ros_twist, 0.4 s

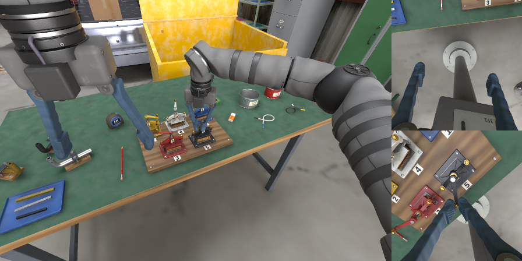R 593 -57 998, 1 0 -100, -27 -96 0, 7. L 314 130 1214, 0 0 -100, 7 -100 0, 124. Camera 103 -6 1432, 73 -5 -68, -7 -100 0

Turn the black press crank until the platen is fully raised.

right_twist: {linear: {x: 0.086, y: -0.110, z: 0.002}, angular: {x: 0.00, y: 0.00, z: 0.00}}
right_gripper: {position: 0.000}
left_twist: {linear: {x: 0.000, y: 0.000, z: 0.000}, angular: {x: 0.00, y: 0.00, z: 0.00}}
left_gripper: {position: 0.124}
